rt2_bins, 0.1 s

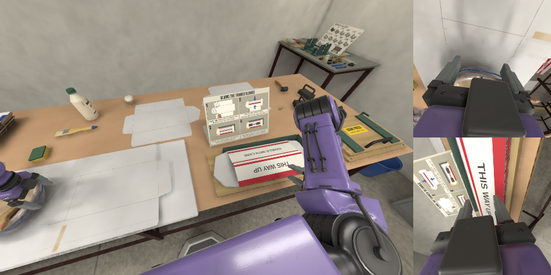R 289 -499 932, 83 7 -55, -55 3 -83, 50. L 515 600 932, 0 0 -100, -100 4 0, 94. Base. Head -17 50. Camera 124 -23 1542, 62 -19 -77, -29 -96 0

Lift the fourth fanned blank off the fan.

0 142 142 136 131 110 142 86 128 128 116 128 128 128 1 128 128 128 128 128
